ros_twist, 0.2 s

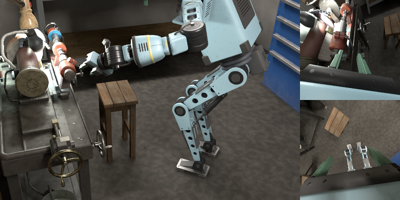R 365 25 994, 0 0 -100, 0 -100 0, 110. L 358 668 869, 80 -21 -57, -58 -52 -63, 43. Camera -466 1861 1615, 34 -78 -53, -91 -42 3

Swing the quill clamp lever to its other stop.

right_twist: {linear: {x: 0.000, y: 0.000, z: 0.000}, angular: {x: 0.00, y: 0.00, z: 0.00}}
right_gripper: {position: 0.110}
left_twist: {linear: {x: -0.077, y: 0.017, z: 0.123}, angular: {x: 0.01, y: 0.01, z: 0.01}}
left_gripper: {position: 0.076}
